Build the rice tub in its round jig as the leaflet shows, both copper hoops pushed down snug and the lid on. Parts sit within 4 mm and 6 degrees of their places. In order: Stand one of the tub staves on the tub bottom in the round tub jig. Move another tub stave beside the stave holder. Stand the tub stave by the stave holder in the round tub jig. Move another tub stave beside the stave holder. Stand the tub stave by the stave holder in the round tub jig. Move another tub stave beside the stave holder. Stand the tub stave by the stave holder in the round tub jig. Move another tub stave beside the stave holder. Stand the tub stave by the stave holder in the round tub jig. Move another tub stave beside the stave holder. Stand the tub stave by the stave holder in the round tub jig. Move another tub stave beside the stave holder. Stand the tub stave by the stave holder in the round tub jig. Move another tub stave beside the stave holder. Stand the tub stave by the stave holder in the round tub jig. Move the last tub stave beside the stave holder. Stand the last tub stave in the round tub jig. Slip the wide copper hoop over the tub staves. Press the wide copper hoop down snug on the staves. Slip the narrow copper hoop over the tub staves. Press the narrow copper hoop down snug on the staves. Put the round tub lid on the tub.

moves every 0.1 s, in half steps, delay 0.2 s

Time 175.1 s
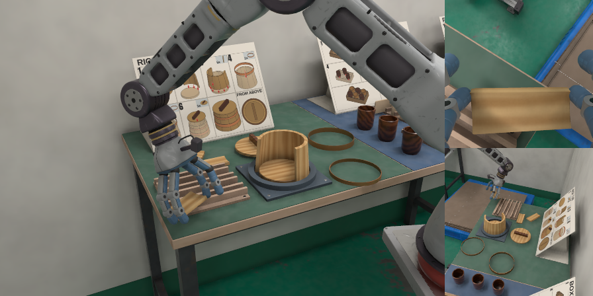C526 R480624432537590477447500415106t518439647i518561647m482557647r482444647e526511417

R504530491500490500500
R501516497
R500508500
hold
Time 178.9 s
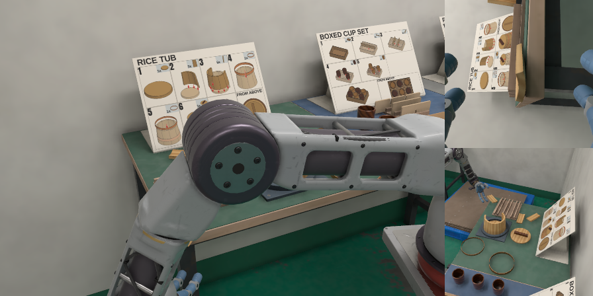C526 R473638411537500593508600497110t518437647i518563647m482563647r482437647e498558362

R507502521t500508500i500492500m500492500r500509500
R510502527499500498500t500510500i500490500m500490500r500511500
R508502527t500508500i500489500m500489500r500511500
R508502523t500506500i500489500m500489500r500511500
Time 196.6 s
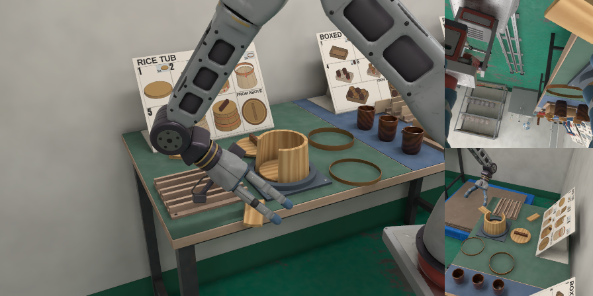C526 R516619428573567511465523591126t519428647i518572647m482572647r482428647e528504404

R481508451482440441500
R484520454482440441500
R491532466482442441500
R498540483483442443500
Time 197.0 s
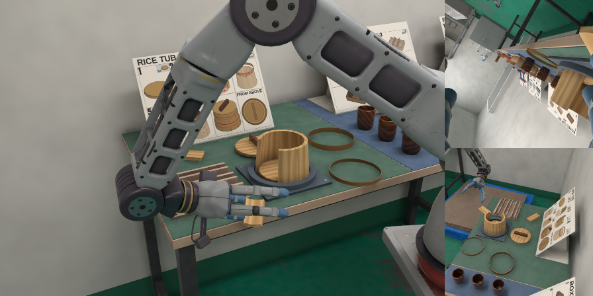C526 R511617419585536540447555565126t519428647i518572647m482572647r482428647e513519390

R505546502481442444500
R511546512481442444500
R515544519481442444500
R515540524481442444500
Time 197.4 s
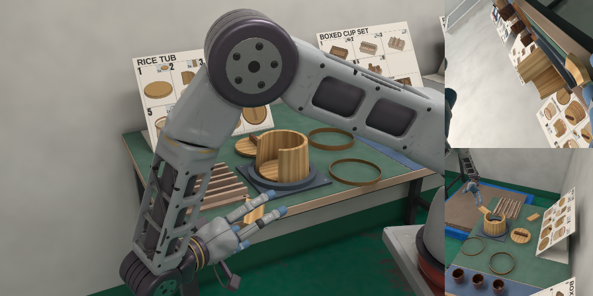C526 R510625415569509571455583533126t519428647i518572647m482572647r482428647e505533374

R518538529482444446500
R518536529482450450500
R513530525486462462500
R507524521491474475500
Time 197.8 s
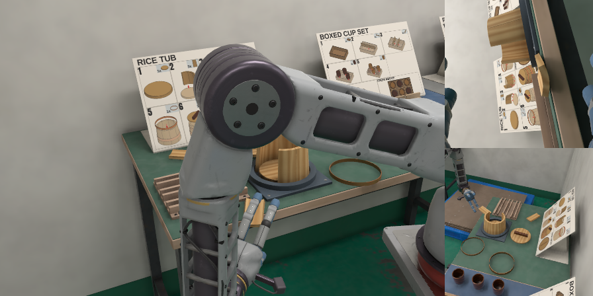C526 R512633421534498594487599507126t519428647i518572647m482572647r482428647e502541365

R505514513494486489500
hold
R500500500
hold
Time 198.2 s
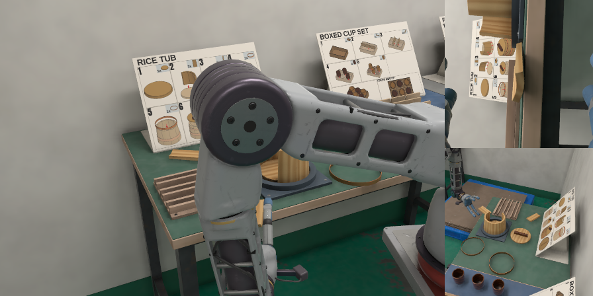C526 R514639426513500599507600499126t519428647i518572647m482572647r482428647e502545363

Rt500502500i500498500m500499500r500501500
R499500507502502504500t500505500i500495500m500495500r500505500
R500500513502502508500t500509500i500492500m500492500r500508500
R502502520501502511500t500510500i500490500m500490500r500510500
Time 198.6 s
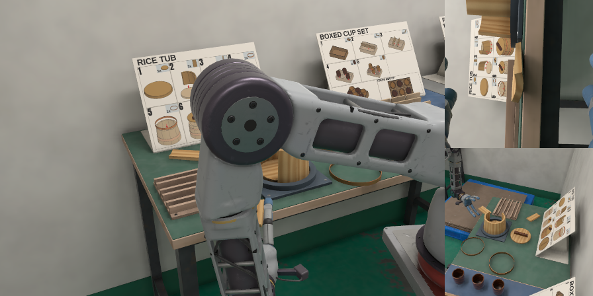C526 R514639426513500599506600499125t519429647i518571647m482571647r482429647e502545363

R501502522501502511500t500509500i500490500m500490500r500510500
R501502522502502508500t500507500i500489500m500489500r500511500
R502500521t500505500i500489500m500489500r500511500
R502500517501500502500t500505500i500489500m500489500r500511500
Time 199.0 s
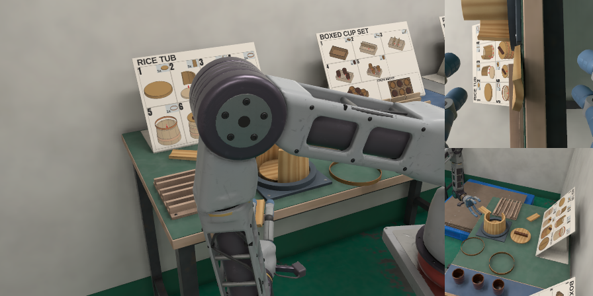C526 R514639430515500599499600500102t519441647i518559647m482560647r482440647e501545367

R502500512t500506500i500489500m500489500r500511500
Rt500507500i500489500m500489500r500511500
Rt500508500i500490500m500490500r500510500
Rt500508500i500495500m500496500r500504500
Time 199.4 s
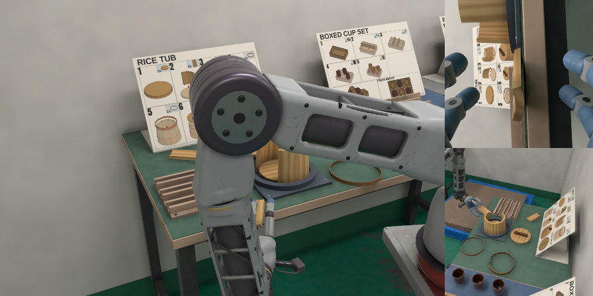C526 R514639434515499599497600501082t519448647i518546647m482547647r482453647e500545371

Rt500508500i500497500m500496500r500504500
Rt500503500m500499500r500501500
Rt500504500i500500499m500488500r500512500
Rm500489502r500511502
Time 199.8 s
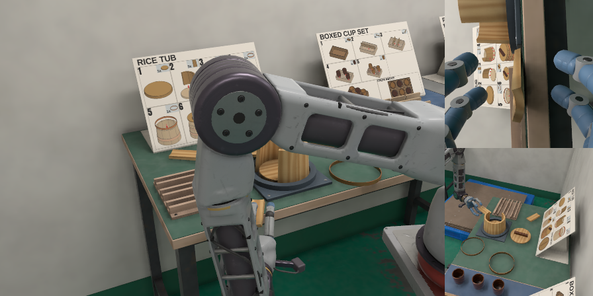C526 R514639434515499599497600501066t519457647i518539647m482540647r482460647e500545371

Ri500501500m500485500r500515500
Rm500485499r500515499
Rm500484497r500516497
Rm500485497r500515497
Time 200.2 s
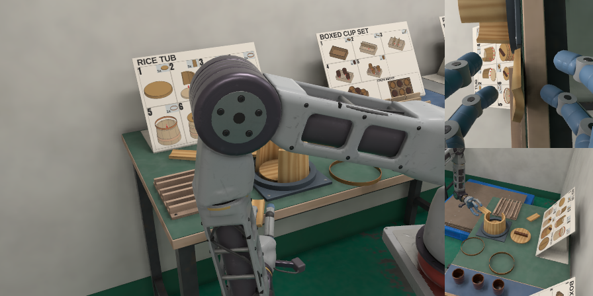C526 R514639434515499599497600501063t519460647i518540646m482527648r482473648e500545371

Rm500486497r500514497
Rm500487497r500513497
Rm500488497r500511497
Rm500486496r500514496
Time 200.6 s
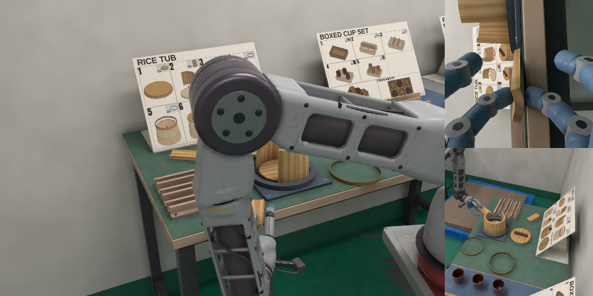C526 R514639434515499599497600501064t519460647i518540647m482511645r482489645e500545371

Rm500486495r500514495
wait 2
R500488500
R502474499498500501500
R500452504491504505500
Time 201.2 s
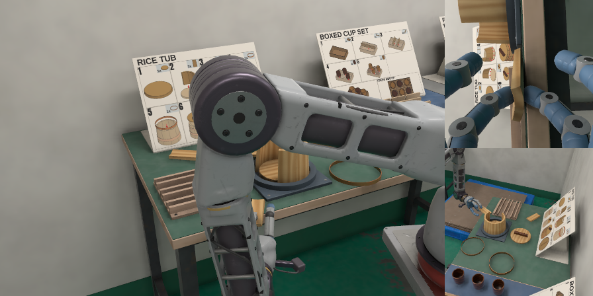C526 R514639434515499599497600501064t519460647i518540647m482510647r482490646e500545371

R499436510482508512500
R497430520468514522500
R497430529456520528500
R499432539447524533500
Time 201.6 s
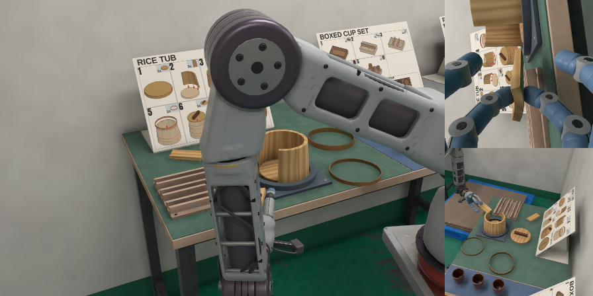C526 R514628435519510598491599491063t519460647i518540647m482510647r482490646e506531373

R499438544442524536500
R501444552440526537500
R502448563437528539500
R507456571433528541500
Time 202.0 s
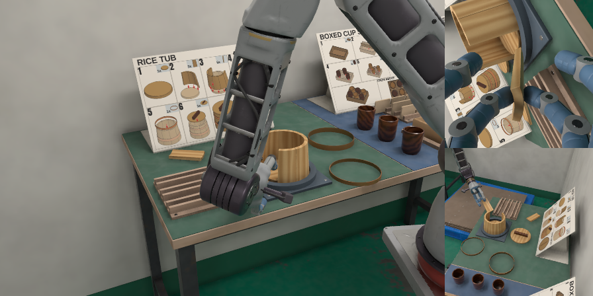C526 R514615443527553581463583458063t519460647i518540647m482510647r482490646e531499387

R510464574436528541500
R513474575439526539500
R518482575441524539500
R521488573445526537500
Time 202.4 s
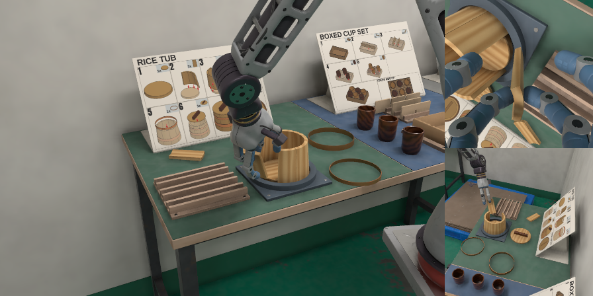C526 R516608458518590540433541439063t519460647i518540647m482510647r482490646e560483401

R521498568454530532500
R517506561464532526500
R509510545479532516500
R501512527492528507500
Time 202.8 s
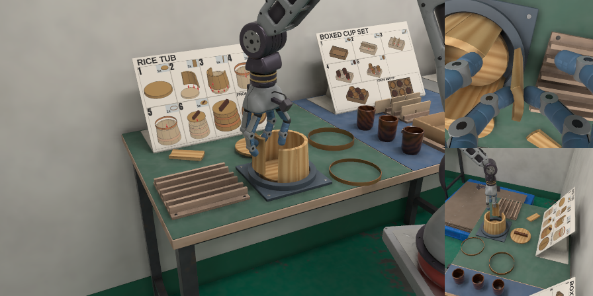C526 R520606472498600503415499447063t519460647i518540647m482510647r482490646e570483415

R499508512498518501500
hold
hold
hold
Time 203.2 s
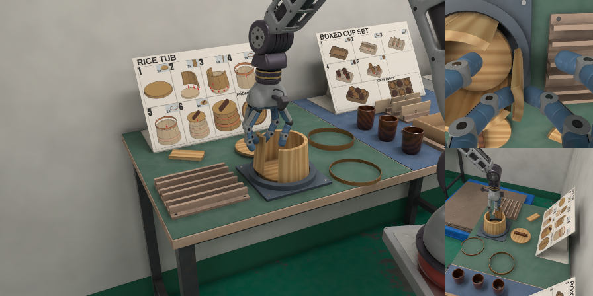C526 R520608477493600497407492463063t519460647i518540647m482510647r482490646e570486422

R499504503500504500500
R498508505500510500500
R498512508499516498500
R498514508499516498500
R499514507500514500500
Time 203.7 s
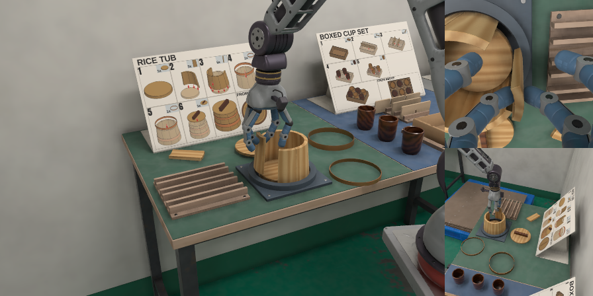C526 R520609478492600497406492466063t519460647i518540647m482510647r482490646e569486423

R498512505502512499500
R497512504502508499500
R497512504500506500500
R501512502
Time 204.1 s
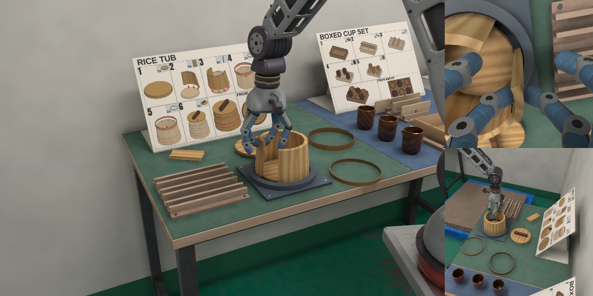C526 R520611480493600498403493477063t519460647i518540647m482510647r482490646e568487425

R500514500500502500500
R500512500
R500510500
hold
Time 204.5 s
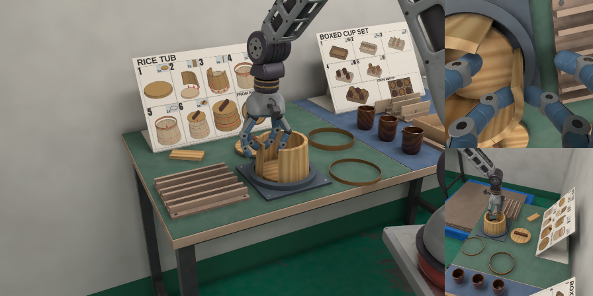C526 R520614480493600498402493480063t519460647i518540647m482510647r482490646e567488426

hold
hold
Rm500508500r500494500
Rm500509499r500491500
Rm500508498r500490499
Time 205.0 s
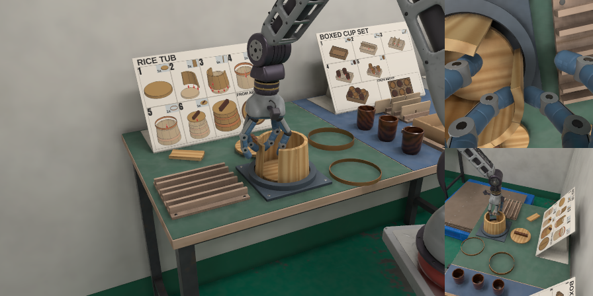C526 R520615480493600499402493480063t519460647i518540647m482510646r482490646e566489426

Rm500506500r500494500
Rm500500501r500502501
Rm500497502r500505501
hold
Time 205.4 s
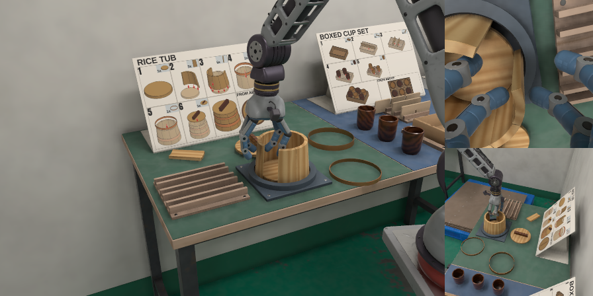C526 R520616480493600498402493480063t519460647i518540647m482518645r482481646e566489427

hold
Rr500502500
Rm500499500
hold
